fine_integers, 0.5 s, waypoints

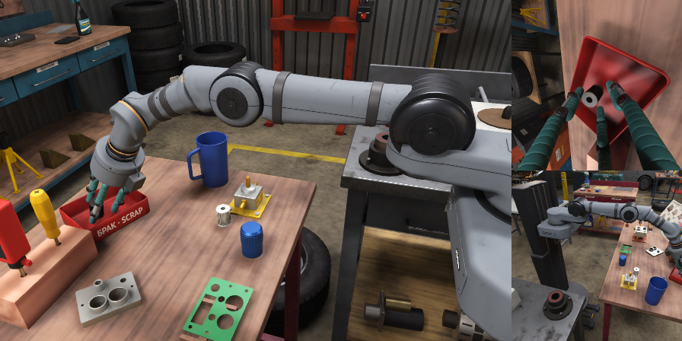R 886 -30 34, 52 -1 -85, -61 -70 -37, 55. Base. Camera 279 552 582, 29 -80 -52, -95 -32 -3
88599,-2997,3399,-26205,11013,-7452,5467,0,0,0

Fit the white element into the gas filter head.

88043,-2973,6906,-26206,11010,-7456,5463,-3,5,0
